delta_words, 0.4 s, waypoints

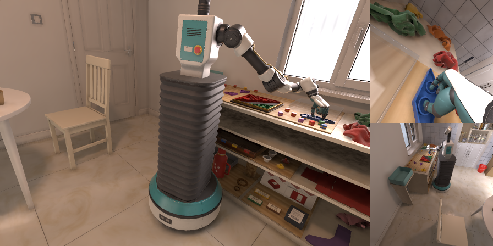R 867 387 1126, 1 100 -2, 62 -2 -78, 18, tips 15 24 124, 15 70 125, 6 44 74, -10 40 66, -21 39 59. Base. Camera 1215, 3 40 92, 100 -7 0

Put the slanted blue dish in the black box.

R down 3 close 4t501504500i500497500m500500499r500500500l500500500 B500500500
